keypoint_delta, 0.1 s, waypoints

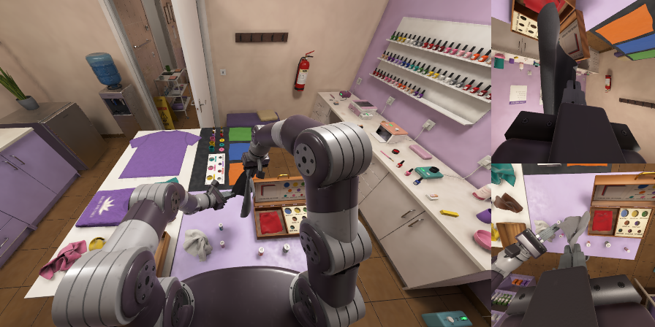R 21 520 456, -16 98 14, 95 12 28, 6. L -74 687 466, 64 52 57, -61 -11 78, 2. Base. Camera 1858, 0 71 71, 100 0 0

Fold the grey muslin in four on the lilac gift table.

R503500494512501505499498508 L491478495494518490487519497 B500500500
